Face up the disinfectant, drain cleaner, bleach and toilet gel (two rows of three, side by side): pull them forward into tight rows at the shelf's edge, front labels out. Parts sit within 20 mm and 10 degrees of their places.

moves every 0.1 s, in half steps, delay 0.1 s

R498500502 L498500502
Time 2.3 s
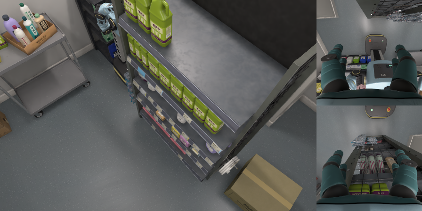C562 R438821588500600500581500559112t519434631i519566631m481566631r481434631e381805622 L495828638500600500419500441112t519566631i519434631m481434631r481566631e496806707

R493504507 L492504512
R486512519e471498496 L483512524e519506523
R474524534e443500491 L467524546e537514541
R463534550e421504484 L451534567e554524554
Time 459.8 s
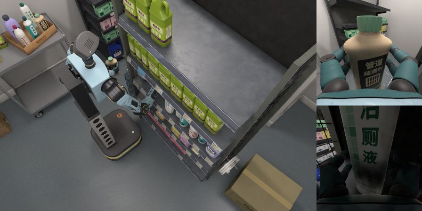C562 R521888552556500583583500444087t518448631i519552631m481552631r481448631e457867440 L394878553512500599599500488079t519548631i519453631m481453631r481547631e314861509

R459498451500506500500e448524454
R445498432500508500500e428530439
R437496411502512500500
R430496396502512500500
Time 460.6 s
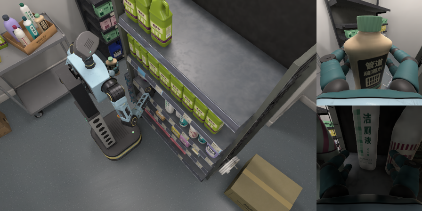C562 R505888528563501577577500437087t518448631i519552631m481552631r481448631e436872419 L394878553512500599599500488079t519548631i519453631m481453631r481547631e314862509

R439496374502516500500
R443496373502514500500
R451496369502514500500
R456498368502516498500t500499500i500501500
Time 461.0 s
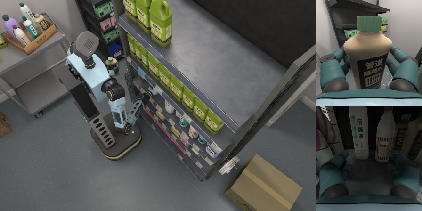C562 R496888508570501572572500430087t518448631i519552631m481552631r481448631e427866401 L394878553512500599599500488079t519548631i519453631m481453631r481547631e314862509

R462498367502516498500
R470498365502516498500m500501500r500499500
R478498364502514498500e507406423
R486498362502514498500e513404432
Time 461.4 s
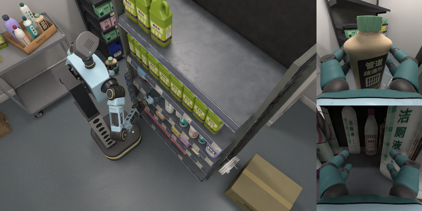C562 R489888486575501566566500425089t518448631i519552631m481552631r481448631e424853386 L394878553512500599599500488079t519548631i519453631m481453631r481547631e314862509

R492498363502514500500
R497498368502514500500
R502498389e528426468
R502498410502510498500e601428485
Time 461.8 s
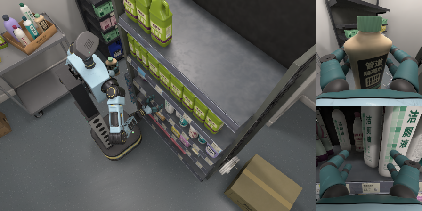C562 R488887464579501561561500421089t518447631i519553631m481553631r481447631e427837376 L394878553512500599599500488079t519548631i519453631m481453631r481547631e314862509

R505500425502508498500e637434502
R507502435500508498500e638444516
R509500445500508498500e604458521
R504498462e563476518
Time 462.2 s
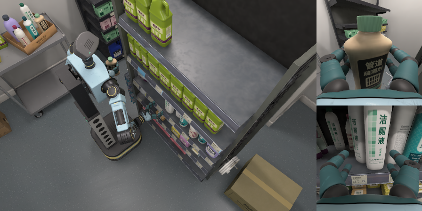C562 R488888451581500558558501419089t518447631i519553631m481553631r481447631e444825374 L394878552512500599599500488079t519548631i519453631m481453631r481547631e314862509

R502498479e528488508
R500498492
hold
hold
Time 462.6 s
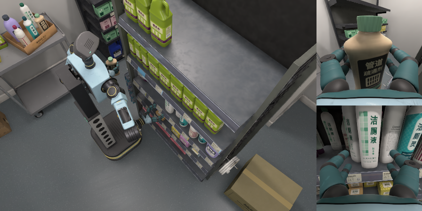C562 R489887446583500556556500417089t518447631i519553631m481553631r481447631e451822376 L394878553512500599599500488079t519548631i519453631m481453631r481547631e314862509

hold
hold
hold
R499500504
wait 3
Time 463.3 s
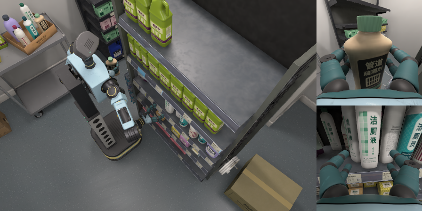C562 R489887446583500556556500417089t518447631i519553631m481553631r481447631e451823376 L394878553512500599599500488079t519548631i519453631m481453631r481547631e314862509

R517500515e513502505
R539500529e525506513
R565500548498500500500e535514521
R582498559e526520519
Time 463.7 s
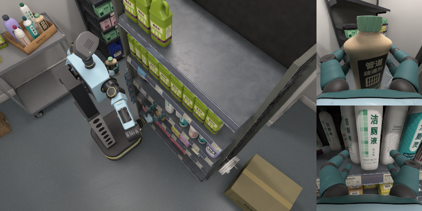C562 R492888449583500556556501417089t518447631i519553631m481553631r481447631e452823377 L394878552512500599599500488079t519548631i519453631m481453631r481547631e314862509

R584500560e513528516
R576498554e502530512
R560498543e500526510
R545498531e502518508
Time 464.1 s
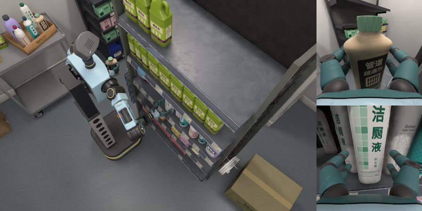C562 R506888458583500556556500417089t518447631i519553631m481553631r481447631e455828380 L394878553512500599599500488079t519548631i519453631m481453631r481547631e314862509

R527498521
hold
R505500505500500500500
R500498502t500507500i500493500m500493500r500506500 Lm499539495r499463494
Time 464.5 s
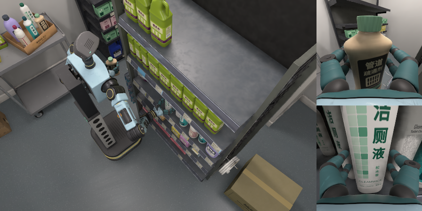C562 R510888461583500556556500417089t518447631i519553631m481553631r481447631e455830381 L394878553512500599599500488079t519548631i519453631m481453631r481547631e314862509

Rt500513500i500487500m500487500r500512500
Rt500513500i500487500m500487500r500512500
R498500500t500512500i500487500m500488500r500512500
Rt500501500i500499500m500499500r500505500
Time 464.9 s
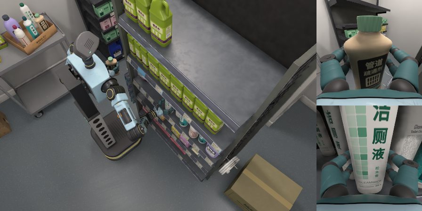C562 R510888461583500556556500417069t518458631i519543631m481544631r481457631e455830381 L394878553512500599599500488079t519548631i519453631m481453631r481547631e314862509

Rt500510500i500485500m500485500r500513500
Rt500519498i500471496m500471496r500527496
Rt500527494i500459490m500460490r500538491
R498498500
R498494500t500525495i500461490
R496490501
hold
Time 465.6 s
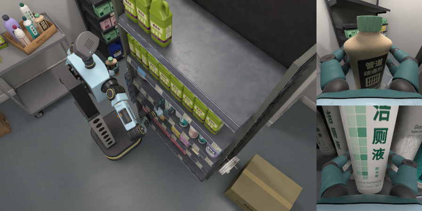C562 R511888461583500556556500417065t518460631i519541631m481542631r481460631e455830381 L394878553512500599599500488079t519548631i519453631m481453631r481547631e314862509

R498490500
hold
hold
hold
